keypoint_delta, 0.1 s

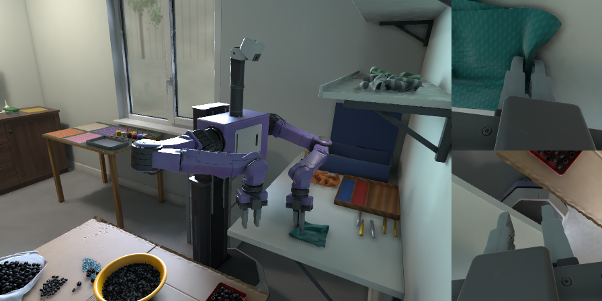R 95 540 801, 1 100 0, -96 0 -27, 33. L 300 633 921, 0 97 -26, -86 14 49, 10. Base. Camera 651, 1 33 94, 100 -2 0

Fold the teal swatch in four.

R500500500 L501502499512499493503498498 B500500500
